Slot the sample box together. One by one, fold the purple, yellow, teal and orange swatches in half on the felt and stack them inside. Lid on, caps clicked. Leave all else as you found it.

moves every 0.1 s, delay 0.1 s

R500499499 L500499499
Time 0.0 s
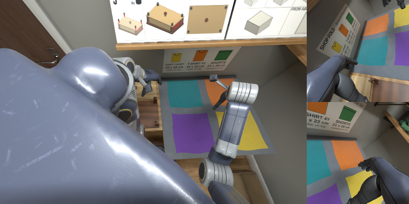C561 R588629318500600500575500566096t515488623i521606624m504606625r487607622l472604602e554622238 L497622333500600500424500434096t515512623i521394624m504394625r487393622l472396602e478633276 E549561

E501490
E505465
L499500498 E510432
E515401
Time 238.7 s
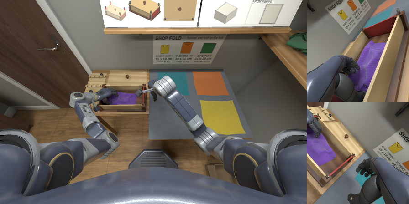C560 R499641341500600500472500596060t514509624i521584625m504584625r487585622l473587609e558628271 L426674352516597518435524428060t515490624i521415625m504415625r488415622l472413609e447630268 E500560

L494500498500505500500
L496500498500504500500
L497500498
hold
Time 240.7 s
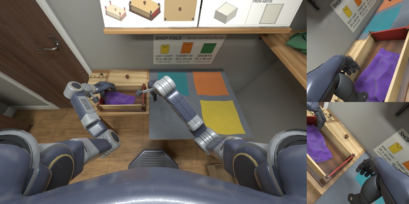C560 R498641341500600500472500596060t514509624i521584625m504584625r487585622l473587610e558628271 L427659353508599511442514420060t515491624i521415625m504415625r488415622l472413609e449629269 E500560

R484502505503500501500i500495500m500495500r500495500
R480503506503500501500t500504500i500495500m500495500r500495500l500497500
R478503506504500501500t500504500i500495500m500495500r500495500l500497500
R478503506504500501500t500504500i500495500m500495500r500495500l500497500
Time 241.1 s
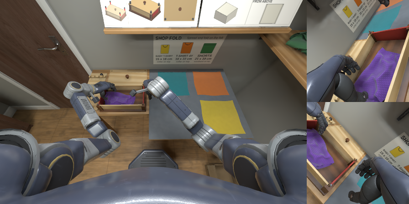C560 R491642343499600504472496596047t515515624i521577625m504578625r487579622l473582610e556627274 L427659353508599512442514420060t515491624i521415625m504415625r488415622l472413609e449629269 E500560

R478503506504500501500t500504500i500495500m500495500r500495500l500497500
R478503506504500502500t500504500i500496500m500495500r500495500l500497500
R478503506504500502500t500504500i500496500m500495500r500494500l500497500
R479503506505500501500t500504500i500496500m500495500r500494500l500497500
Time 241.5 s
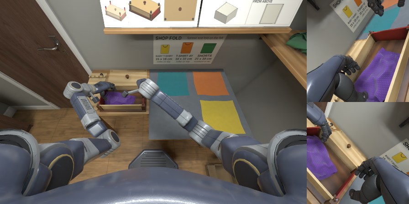C560 R481644347497600509472490596037t515520624i521571625m504572625r487572622l472578610e552625278 L427659353508599512442514420060t515491624i521415625m504415625r488415622l472413609e449629269 E500560

R479504506504500501500t500504500i500496500m500495500r500494500l500497500
R479505506504500502500t499504500i500496500m500495500r500494500l500496500
R480507505504500502500t499505500i500496500m500495500r500494500l500496500
R481509504505501501500t500505500i500496500m500495500r500494500l500496500
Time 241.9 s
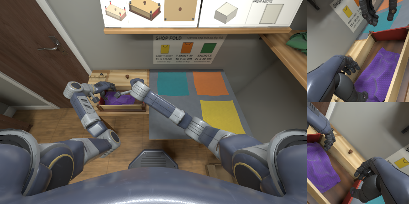C560 R471646350496599515472484595027t515524625i521567625m504566625r487565622l472574610e548623282 L427659353508599512442514420060t515491624i521415625m504415625r488415622l472413609e449629269 E500560

R482512504505501501500t500505500i500496500m500495500r500494500l500496500
R483514503505501502500t500505500i500496500m500495500r500494500l500495500
R484515503506501502500t500505500i500496500m500495500r500494500l500495500
R484515503506501502500t500505500i500495500m500495500r500494500l500494500
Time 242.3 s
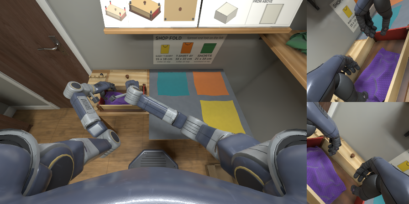C560 R463652352494597522474477594015t515530625i521562625m504560625r487558622l472568610e544622283 L427659353508599512442514420060t515491624i521415625m504415625r488415622l472413609e449629269 E500560

R484516503505501502500t500505500i500495500m500495500r500494500l500494500e492496504
R485516503505501502500t500505500i500495500m500495500l500494500
R488517502505501501500t500505500i500495500m500495500l500494500
R490518501505501501500t500505500i500495500l500494500
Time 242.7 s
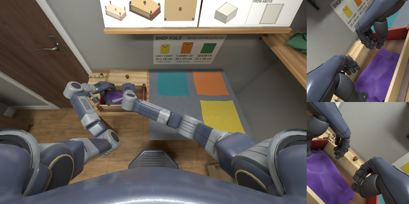C560 R456659354493595530476469592003t515536625i521556625m504554626r487551622l472561610e540621284 L427659353508599512442514420060t515491624i521415625m504415625r488415622l472413609e449629269 E500560

R493520501t500505500i500495500l501494500
R496521501501500501500t500504499i500498499m500498499l501495500
R499522500t501515495i499492497m500496498
R500522499t503527487i499486493m501493496
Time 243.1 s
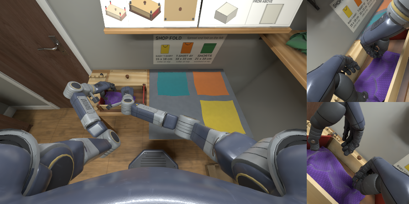C560 R453668356492594533477466591000t515541625i521552625m504550625r487551622l473554610e536620284 L427659353508599512442514420060t515491624i521415625m504415625r488415622l472413609e449629269 E500560

R501518499t504529485i498484493m501491496r500498500l500498500
R501513499t505532482i498481491m501490495r500496500l500495500
R501506499t504528483
R502501499t503523486i494488494m500490495
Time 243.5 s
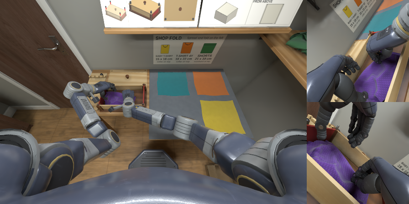C560 R452676355492594533477466591000t516553620i524548624m505549625r487548622l472551610e534620283 L427659353508599512442514420060t515491624i521415625m504415625r488415622l472413609e449629269 E500560

R503499500i497484492
R505499501500499500500
R507499503i496485492
R508499504500499500500t504522486i497484492
